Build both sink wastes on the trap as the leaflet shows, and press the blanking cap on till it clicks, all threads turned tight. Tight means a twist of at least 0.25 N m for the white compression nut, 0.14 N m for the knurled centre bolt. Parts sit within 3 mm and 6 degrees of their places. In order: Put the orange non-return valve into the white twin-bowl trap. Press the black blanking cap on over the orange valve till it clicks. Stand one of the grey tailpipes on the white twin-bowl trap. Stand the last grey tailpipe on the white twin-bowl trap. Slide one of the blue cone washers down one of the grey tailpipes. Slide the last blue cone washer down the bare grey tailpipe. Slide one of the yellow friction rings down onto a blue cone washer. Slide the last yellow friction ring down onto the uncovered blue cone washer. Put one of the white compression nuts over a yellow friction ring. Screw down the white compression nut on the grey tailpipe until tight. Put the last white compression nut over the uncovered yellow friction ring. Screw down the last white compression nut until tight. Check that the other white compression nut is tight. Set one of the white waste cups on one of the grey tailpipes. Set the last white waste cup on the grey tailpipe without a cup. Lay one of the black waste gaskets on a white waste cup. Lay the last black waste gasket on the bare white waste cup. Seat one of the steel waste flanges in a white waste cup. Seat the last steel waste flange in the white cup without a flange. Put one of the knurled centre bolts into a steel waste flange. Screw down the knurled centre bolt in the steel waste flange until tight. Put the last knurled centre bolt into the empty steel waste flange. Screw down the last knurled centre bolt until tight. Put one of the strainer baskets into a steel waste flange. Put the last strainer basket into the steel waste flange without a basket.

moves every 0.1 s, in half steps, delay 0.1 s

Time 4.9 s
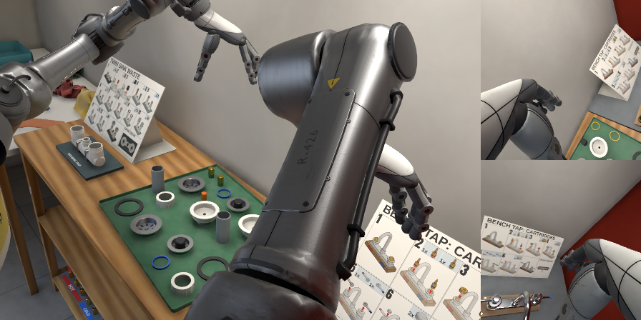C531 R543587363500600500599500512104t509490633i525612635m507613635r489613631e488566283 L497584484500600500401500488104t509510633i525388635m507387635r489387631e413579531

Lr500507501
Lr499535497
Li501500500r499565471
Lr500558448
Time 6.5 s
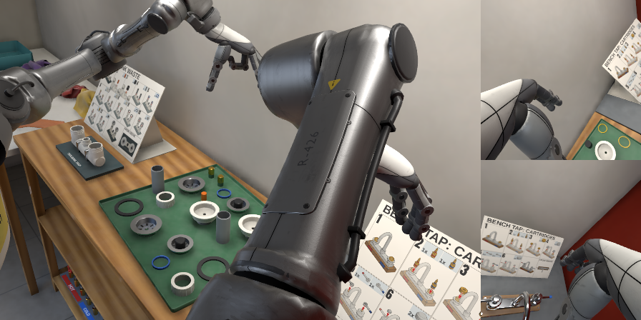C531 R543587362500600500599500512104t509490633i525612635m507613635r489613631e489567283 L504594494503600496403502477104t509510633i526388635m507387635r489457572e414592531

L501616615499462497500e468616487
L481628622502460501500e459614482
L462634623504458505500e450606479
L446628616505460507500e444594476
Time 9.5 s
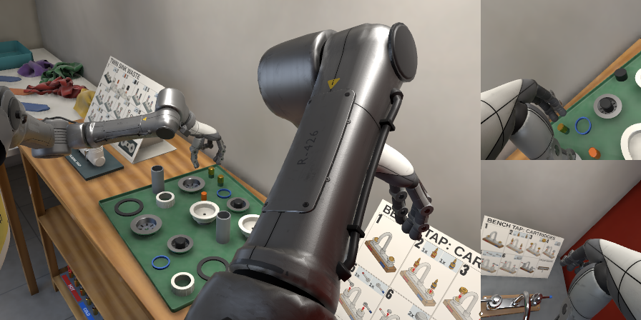C531 R543587363500600500599500512104t509490633i525612635m507613635r489613631e489567283 L484675538500600501412500452050t513482634i526416636m506416635r489457571e377645517

L490552490501522498500t501491500i500505500m500506500
L492540493501514498500t500498500i500505500m500505500
L496530495t500498500i500504500m500504500
L497516496500502500500i500502500m500501500
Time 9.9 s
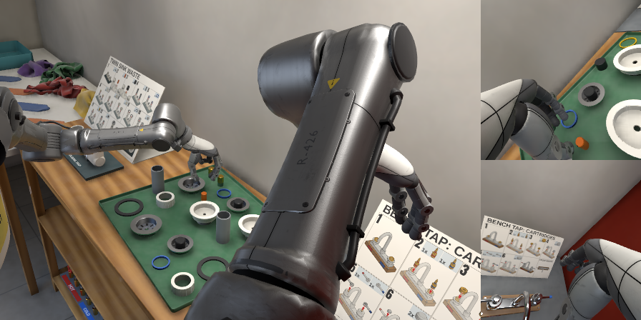C531 R543587363500600500599500512104t509490633i525612635m507613635r489613631e489567283 L482686537500600500406500465033t515474634i526425636m506425635r489457572e372647515

Lt501489498i499505499m500505498r500500498
Lt500499500i500501500m500501500r499500500
Lt500497500i500503500m500502500
L498498499t499503501i500498500m500499501r500500501
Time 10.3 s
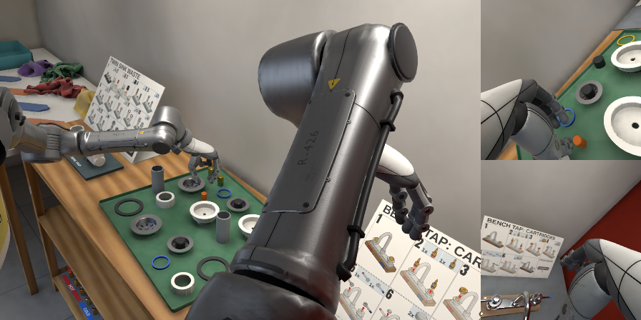C531 R543587363500600500599500512104t509490633i525612635m507613635r489613631e489567283 L482688537500600500406500465025t515469633i525429635m506428635r489457571e372648514

L498508499i500499500
L499520497
L497532496
L496538498
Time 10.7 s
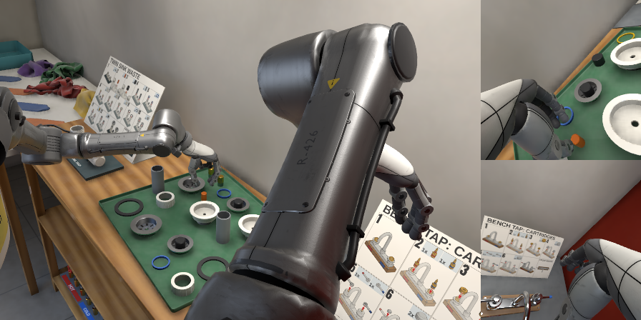C531 R543587363500600500599500512104t509490633i525612635m507613635r489613631e489567283 L482691537500600500406500465027t515471634i525428635m506428635r489457571e372649513

L496538498
L498532499
L499524497
L499516497
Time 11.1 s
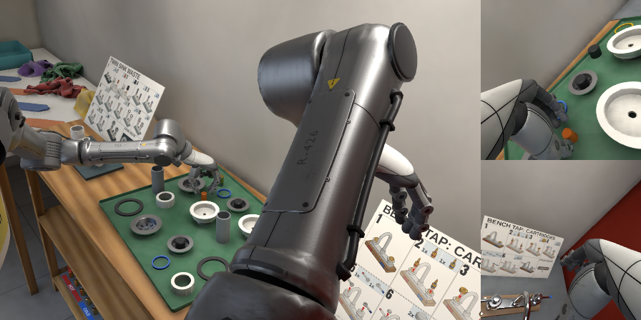C531 R543587363500600500599500512104t509490633i525612635m507613635r489613631e489567283 L482699537500600500406500465027t515471634i526428635m506428635r489457571e372652511

hold
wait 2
Lt501497500i500503500m500503500
Lt501495500i500505500m500505500
Li500505500
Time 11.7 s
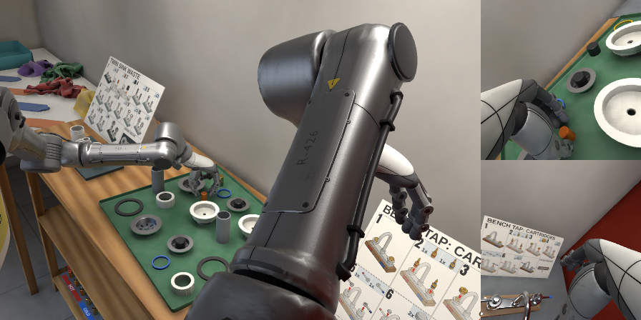C531 R543587363500600500599500512104t509490633i525612635m507613635r489613631e489567283 L482700537500600500406500465026t515471634i526428635m506428635r489457571e372653510

Lt501496500i500505500m500505500
Lt501496500i500505500m500505500
Li500505500m500505500
Lt501496500i500505500m500505500
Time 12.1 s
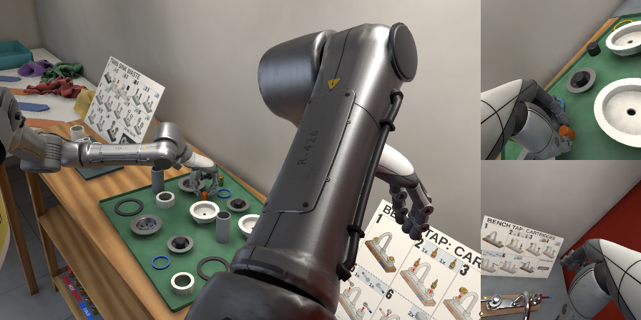C531 R543587363500600500599500512104t509490633i525612635m507613635r489613631e489567283 L482700537500600500406500465014t516465634i526435636m506435635r489457571e372653510

Lt500499500i500501500m500501500
Lt500495499i499502499m500501499r500500499
Lt501490497i499504498m500503498r500500497
Lt501488496i499506498m500505497
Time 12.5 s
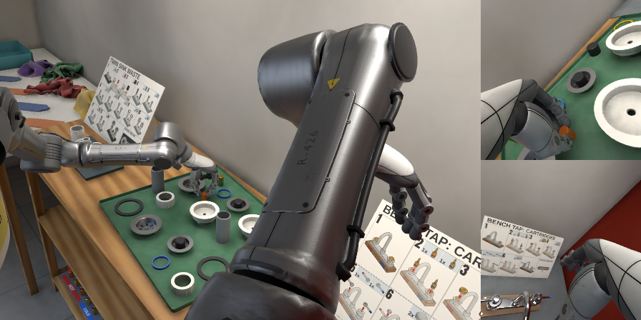C531 R543587363500600500599500512104t509490633i525612635m507613635r489613631e489567283 L482700537500600500406500465012t516465635i526436636m506437636r489457571e372653510

Lt501489497r500500497
Lt501489497i499507498m500506498r500500497
Lt501489497r500500497
Lt501489497r500500497
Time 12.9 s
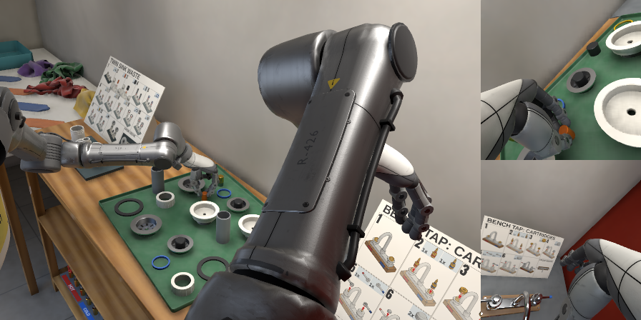C531 R543587363500600500599500512104t509490633i525612635m507613635r489613631e489567283 L482700537500600500406500465010t516463634i526437636m507437635r489457567e372653510

Lt501489497r500499497
Lt501489497r500499497
L496492498t501489497r500499497
L496480498t501488497
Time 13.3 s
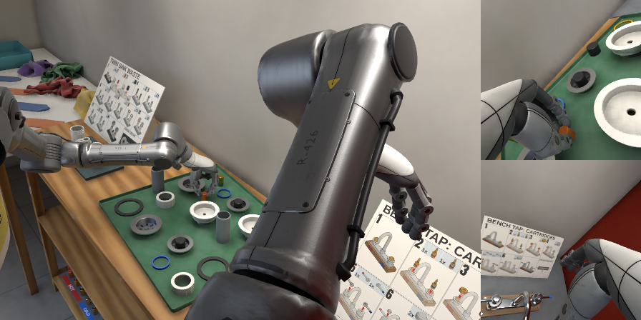C531 R543587363500600500599500512104t509490633i525612635m507613635r489613631e489567283 L482700537500600500406500465010t516463634i526437636m507438635r489456563e372653510

L496462500t501488496r500499498
L492444502498498499500t501489496
L478430511498492499500t501489496r500498499
L461420522500486500500
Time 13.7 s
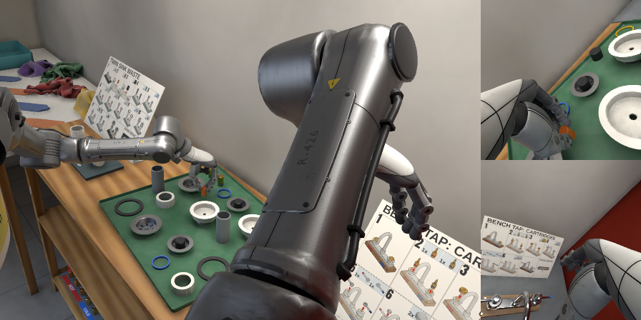C531 R543587363500600500599500512104t509490633i525612635m507613635r489613631e489567283 L481694537500600500406500465010t516463634i526437636m507438635r489455561e371651512

L443420533500482500500
L430426541500476500500
L423430545499472502500
L419432544499472502500
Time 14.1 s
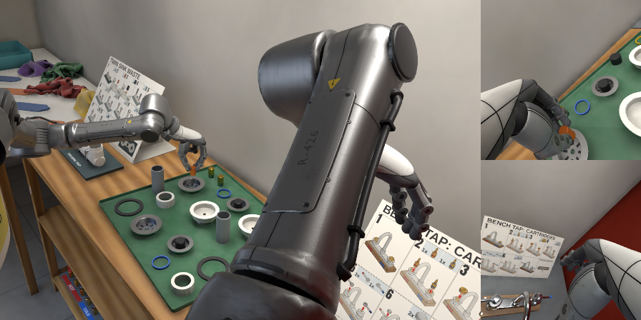C531 R543587363500600500599500512104t509490633i525612635m507613635r489613631e489567283 L471678544501600500412501453010t516463634i526437636m507438635r489453560e362644515

L419434544502472501500
L416438545502470501500
L413444546499470502500
L408452548499468502500
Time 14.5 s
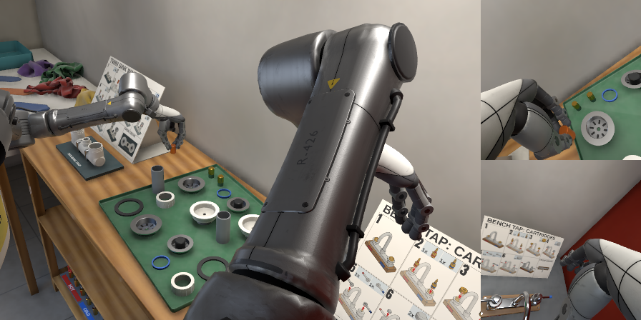C531 R543587363500600500599500512104t509490633i525612635m507613635r489613631e489567283 L454665554501600500424501436010t516463634i526437636m507438635r489453560e351639515

L406460551501468503500
L403470552501466503500
L402482554501466503500
L401498555502466501500
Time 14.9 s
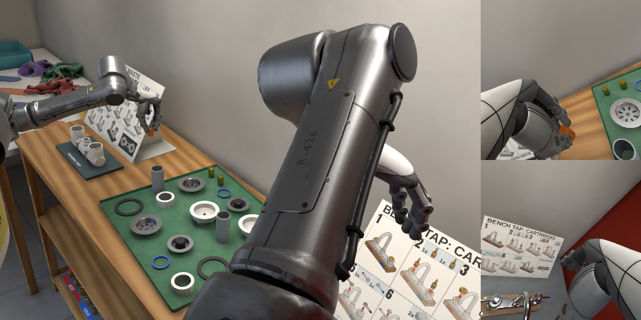C531 R543587363500600500599500512104t509490633i525612635m507613635r489613631e489567283 L435656564501600500440500420010t516463634i526437636m507438635r489453560e342636512

L403512556502468501500
L402524554500468500500
L403528552499470502500
L403532552501470503500e474506477
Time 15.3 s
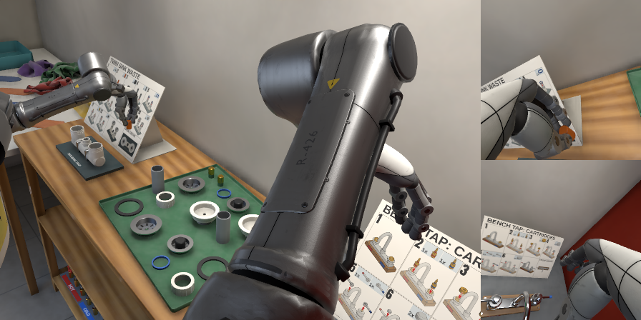C531 R543587363500600500599500512104t509490633i525612635m507613635r489613631e489567283 L415658576501600500460500408010t516463634i526437636m507438635r489453560e334637507

L403534552502472501500e476506478
L402534549502472501500
L401534544502472501500
L403534540502474501500
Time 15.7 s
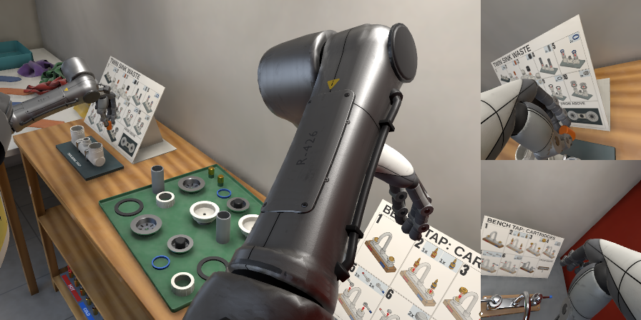C531 R543587363500600500599500512104t509490633i525612635m507613635r489613631e489567283 L395665587501600499480499402010t516463634i526437636m507438635r489453560e329639502

L410534535502476501500
L423530528502480501500
L446528520502486501500
L469528510502492501500
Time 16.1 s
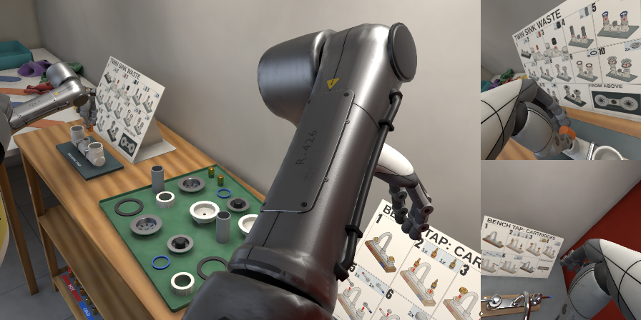C531 R543587363500600500599500512104t509490633i525612635m507613635r489613631e489567283 L377672595501600500496500400010t516463634i526437636m507438635r489453560e326641498

L486522501
hold
hold
hold
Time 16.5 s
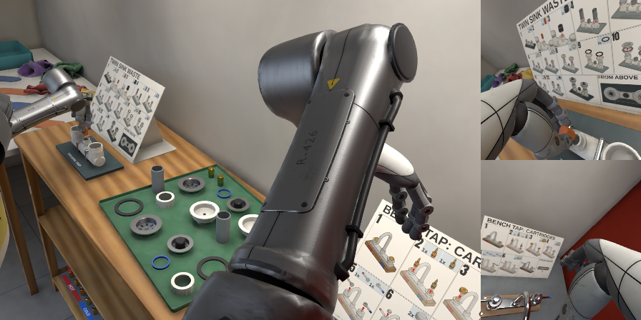C531 R543587363500600500599500512104t509490633i525612635m507613635r489613631e489567283 L373677596500600500500500400010t516463634i526437636m507438635r489453560e326642497

L498500499
L496504500
L496506500
L496506498
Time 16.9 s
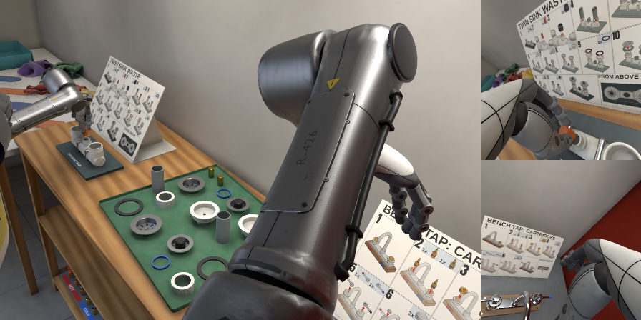C531 R543587363500600500599500512104t509490633i525612635m507613635r489613631e489567283 L373677597500600500500500400010t516463634i526437636m507438635r489453560e326643497

L499506497
L499508497
L499508497
L496508498
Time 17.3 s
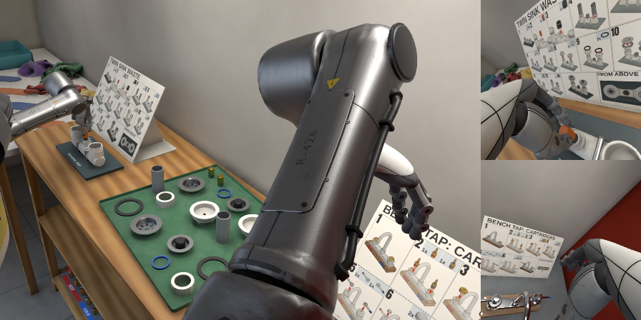C531 R543587363500600500599500512104t509490633i525612635m507613635r489613631e489567283 L373679597500600500500500400010t516463634i526437636m507438635r489453560e327643496

L496508498
L497508496
L499508497
L498508499
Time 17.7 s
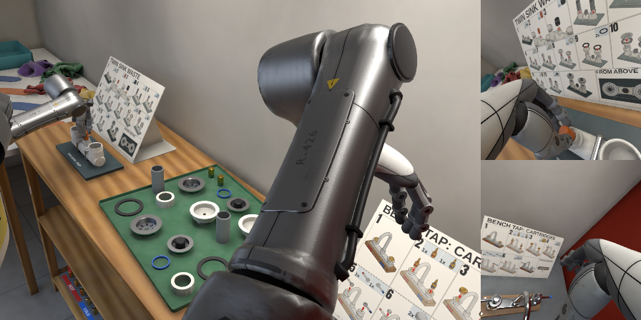C531 R543587363500600500599500512104t509490633i525612635m507613635r489613631e489567283 L373681596500600500500500400010t516463634i526437636m507438635r489453560e327644496

L498510499
L499508497
L499508497
L498508499
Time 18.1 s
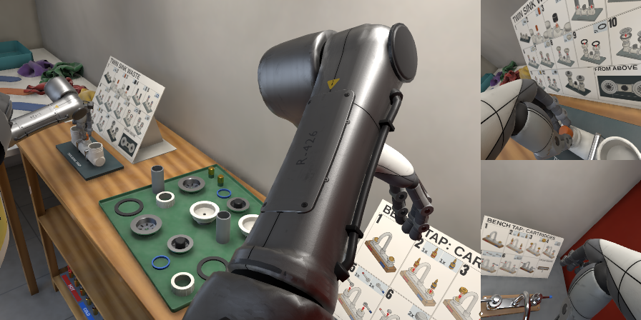C531 R543587363500600500599500512104t509490633i525612635m507613635r489613631e489567283 L373684596500600500500500400010t516463634i526437636m507438635r489453560e328645495

hold
L498502499
hold
hold
L498498499
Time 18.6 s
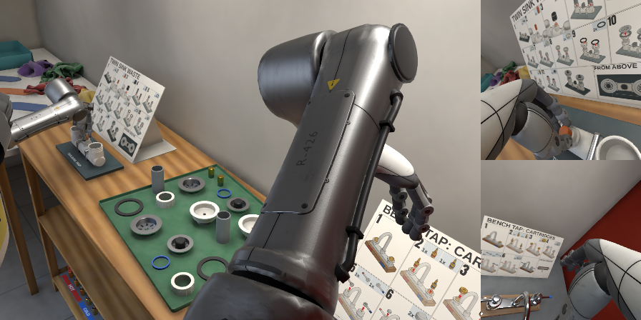C531 R543587362500600500599500512104t509490633i525612635m507613635r489613631e489567283 L373685597500600500500500400010t516464634i526438635m507438635r489453560e328646495

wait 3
Lt501493499i499503499m500503499
Lt500499500i500501500m500501500
Lt500501500i500499500m500499500
hold
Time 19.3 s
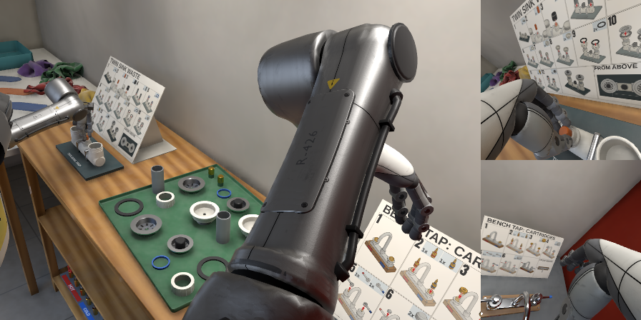C531 R543587363500600500599500512104t509490633i525612635m507613635r489613631e489567283 L373685597500600500500500400011t516465635i526438636m507439635r489453560e328646495

Lt500500499i500499500m500498500
Li500498500m500498500
Lt500503500i500496500m500495500
Lt499507500i500492500m500489500r500502504
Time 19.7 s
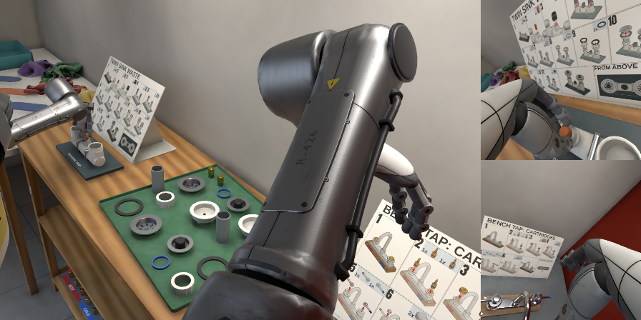C531 R543587363500600500599500512104t509490633i525612635m507613635r489613631e489567283 L373685597500600500500500400014t516466634i526436636m507437635r489453560e328646495

Lt499506500r500503507
Lt500502500m500495500r500503507
Lt500499500r500501506
Lm500501501r500500504
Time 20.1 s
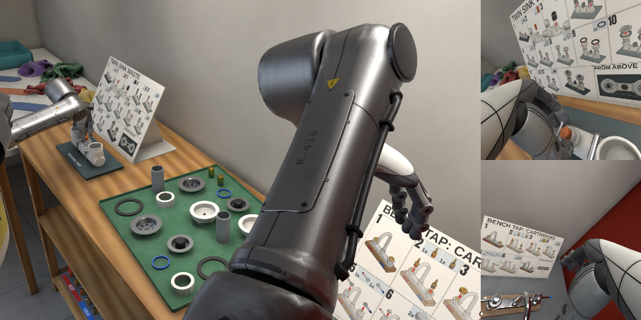C531 R543587363500600500599500512104t509490633i525612635m507613635r489613631e489567283 L373685597500600500500500400028t515472634i526429636m507427635r489456567e328646495

Lr500500503
Lm500501500
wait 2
L499486497
L502474496t500502500i499498500m500498500
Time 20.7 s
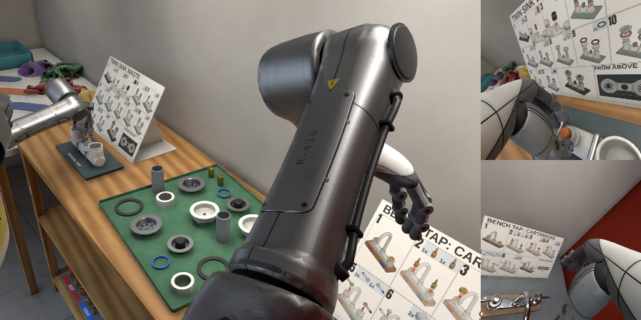C531 R543587363500600500599500512104t509490633i525612635m507613635r489613631e489567283 L373685597500600500500500400026t515471634i526428636m507428635r489457571e328646495

L512458495499504502500t499505500i499494500m500494500
L526448494499510502500t499508500i500492500m500492500
L548440492500520500500
L568436489500528500500
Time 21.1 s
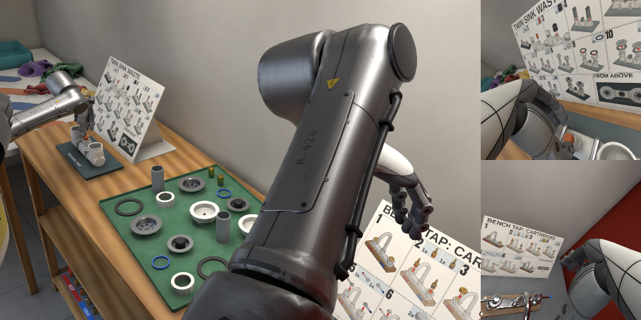C531 R543587363500600500599500512104t509490633i525612635m507613635r489613631e489567283 L376678596500600500497500400036t514475634i525423636m507423635r489457571e327643497

L582436483500532500500
L588440480500534500500
L589442478498536499500
L588442477499536497500
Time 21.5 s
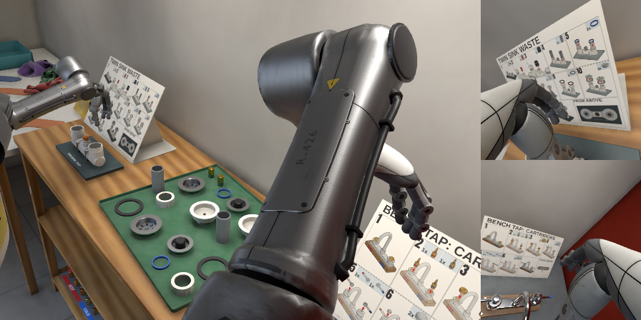C531 R543587363500600500599500512104t509490633i525612635m507613635r489613631e489567283 L393665593499600500475500403043t514479634i526420636m507420635r489457571e330637504

L587440475501536498500
L586442472500536500500
L587442470498538499500e530458541
L585444469498536499500
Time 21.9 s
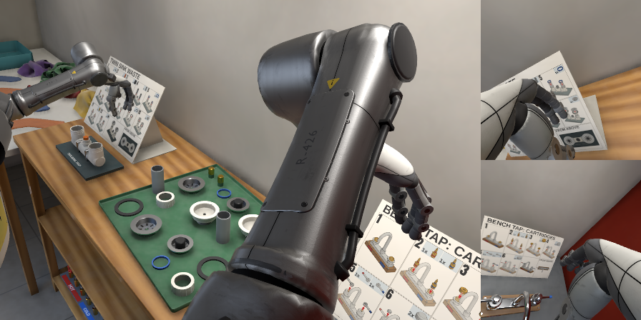C531 R543587363500600500599500512104t509490633i525612635m507613635r489613631e489567283 L411653589499600501451500413043t514479634i526420636m507420635r489457571e335630512

L584452468499536497500
L582462467499536497500
L581474465499536497500
L582486463501536498500
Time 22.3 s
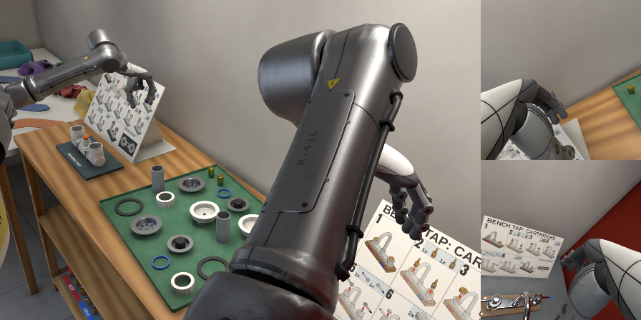C531 R543587363500600500599500512104t509490633i525612635m507613635r489613631e489567283 L430644583499600500430500429043t514479634i526420636m507420635r489457571e342623519

L580500462500536500500
L580508462498536499500
L578518461499536497500
L577524460499536497500
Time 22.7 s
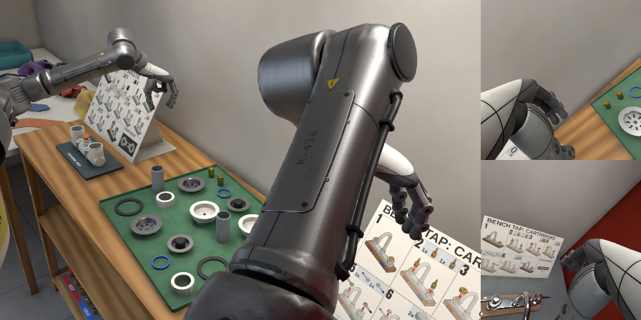C531 R543587363500600500599500512104t509490633i525612635m507613635r489613631e489567283 L447644575499600500413499450043t514479634i526420636m507420635r489457571e351620524

L577528460499536497500
L578530458499536497500
L577534455501536498500
L578536454501536498500
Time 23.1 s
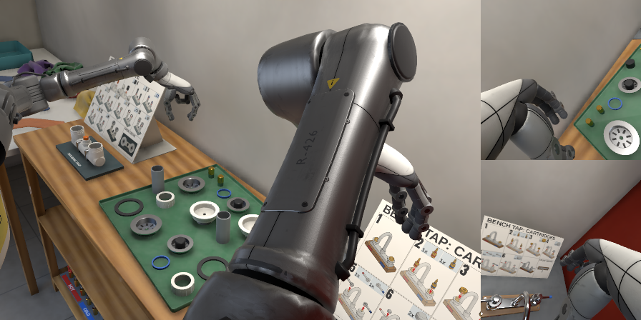C531 R543587363500600500599500512104t509490633i525612635m507613635r489613631e489567283 L464650567499600500403499474043t514479634i526420636m507420635r489457571e361619527

L578536454499536497500
L576536453499536497500
L575536450499536497500
L576536448499536497500
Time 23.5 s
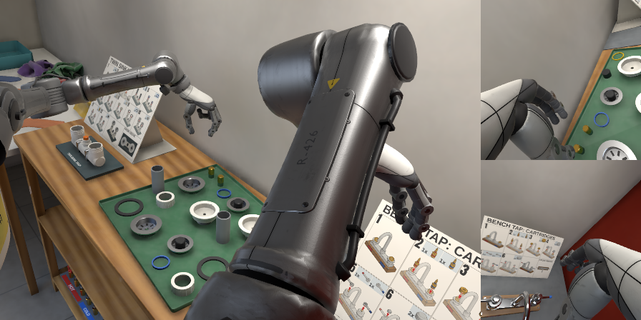C531 R543587363500600500599500512104t509490633i525612635m507613635r489613631e489567283 L481658558499600500400499501043t514479634i526420636m507420635r489457571e375621529

L577536447501536498500
L575536446501536498500
L575536443501536498500
L574536440499536497500
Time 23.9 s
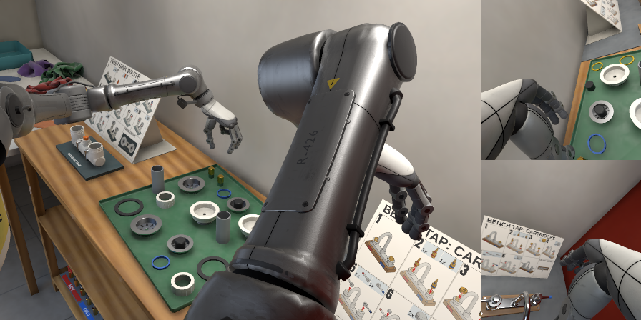C531 R543587363500600500599500512104t509490633i525612635m507613635r489613631e489567283 L497666547499600500404499527043t514479634i526420636m507420635r489457571e391625528

L575534438501536498500
L571534436500536500500
L571534434500536500500
L569534433501534498500
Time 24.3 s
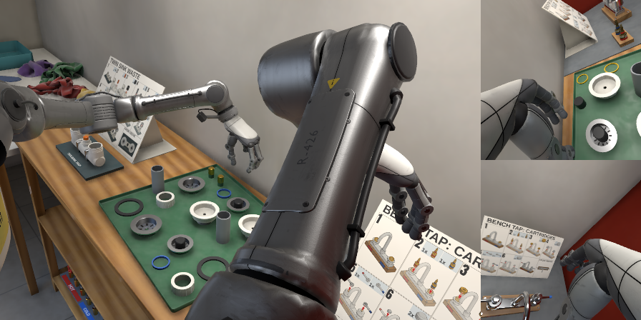C531 R543587363500600500599500512104t509490633i525612635m507613635r489613631e488567283 L513674535500600500414500552043t514479634i526420636m507420635r489457571e410629523

L567534432501534498500
L562532433501532498500
L553530440501528498500
L543526451501522498500
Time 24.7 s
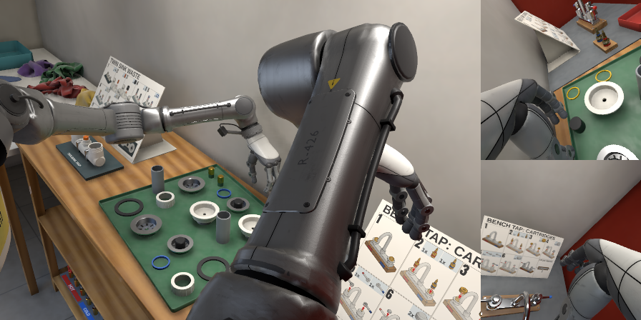C531 R543587363500600500599500512104t509490633i525612635m507613635r489613631e488566283 L527682521500600500430500571043t514479634i526420636m507420635r489457571e429631514

L524524468500514500500
L510522482500508500500
L499514493
hold
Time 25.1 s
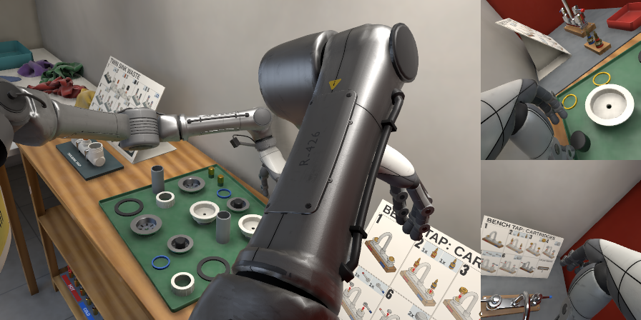C531 R543587362500600500599500512104t509490633i525612635m507613635r489613631e488566283 L534688514500600499439500579043t514479634i526420636m507420635r489457571e439631507

hold
hold
L498508499
L496520498
